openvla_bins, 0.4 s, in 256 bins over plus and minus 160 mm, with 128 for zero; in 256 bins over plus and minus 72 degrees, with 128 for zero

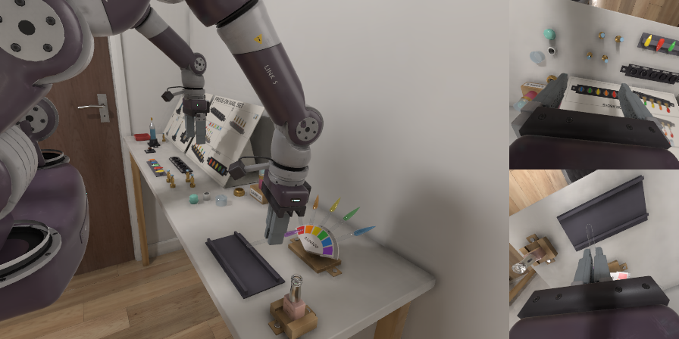R 38 126 546, -14 90 41, -29 -43 86, 9. L -194 -107 927, -4 94 33, -50 -30 81, 94. Base. Camera 1231, 4 -94 -33

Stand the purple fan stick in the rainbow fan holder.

177 125 116 143 153 125 21 128 128 128 128 128 128 255 128 128 128
